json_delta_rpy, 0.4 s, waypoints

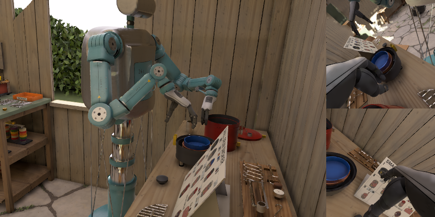R 390 -203 1056, 0 0 -100, 100 0 0, 96, tips 15 -12 123, 21 106 124, 4 106 125. L 419 132 967, -4 4 -100, -14 99 5, 13, tips 15 -33 124, 21 -61 126, 4 -61 125. Base. Camera 696 -1183 1401, -35 90 -27, 92 38 6

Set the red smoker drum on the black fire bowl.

{"right": {"position": {"x": 0.8, "y": -2.2, "z": -0.7}, "rotation": {"roll": 0.2, "pitch": 0.0, "yaw": 0.0}}, "left": {"position": {"x": 0.9, "y": -2.4, "z": -0.3}, "rotation": {"roll": 0.2, "pitch": 0.1, "yaw": 0.0}, "thumb": {"thumb_x": 0.0, "thumb_y": 0.7, "thumb_z": 0.1}, "index": {"index_x": 0.0, "index_y": 0.5, "index_z": -0.1}, "middle": {"middle_x": 0.0, "middle_y": -0.1, "middle_z": 0.0}}, "base": {"forward": -9.0, "left": 9.1, "turn_left": 2.0}}
